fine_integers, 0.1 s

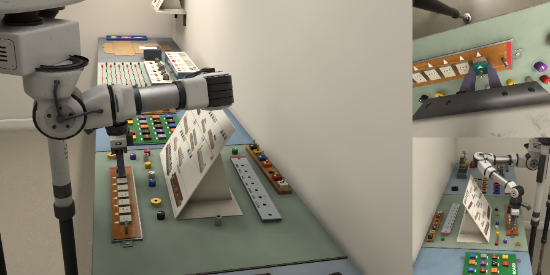R 198 345 42, 6 3 -100, -49 87 -1, 26. Base. Camera 782 -759 670, -25 89 -39, 96 29 4
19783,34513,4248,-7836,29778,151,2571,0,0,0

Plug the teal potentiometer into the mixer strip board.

19869,34555,4480,-7833,29779,158,0,-1,-7,0
